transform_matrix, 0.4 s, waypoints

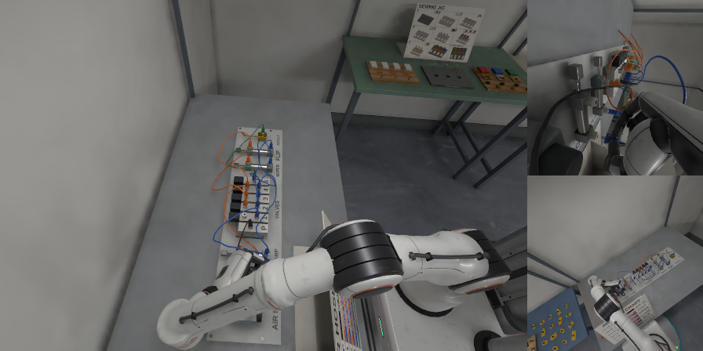R 481 -23 89, -85 -8 -53, 7 -100 4, 0, tips 25 51 155, 28 78 157, 9 64 89, -14 61 79, -31 60 72. Base. Camera 539 211 903, -3 -60 -80, -100 -2 6
matrix: 0.528 0.068 -0.846 0.481 0.004 -0.997 -0.078 -0.023 -0.849 0.038 -0.527 0.089; gripper: 0.000; thumb: 0.025 0.051 0.155; index: 0.028 0.078 0.157; middle: 0.009 0.064 0.089; ring: -0.014 0.061 0.079; little: -0.031 0.060 0.072
base: 0.000 0.000 0.000

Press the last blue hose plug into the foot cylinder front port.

matrix: 0.488 0.070 -0.870 0.481 -0.011 -0.996 -0.087 -0.023 -0.873 0.052 -0.485 0.085; thumb: 0.025 0.059 0.152; index: 0.027 0.070 0.153; ring: -0.015 0.061 0.079; little: -0.031 0.060 0.071
